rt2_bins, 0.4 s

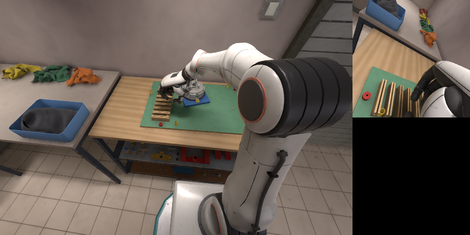R 577 244 906, 4 1 -100, 33 94 2, 12, tips 25 43 155, 25 91 156, 9 61 105, -14 57 94, -30 55 84. Base. Head 5 52. Camera 16 164 1466, 62 6 -78, 9 -100 0

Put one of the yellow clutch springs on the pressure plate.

0 111 139 91 128 129 180 233 128 128 128 128 128 128 128 128 128 128 128 128 128 128 128 128 128 128 128 128
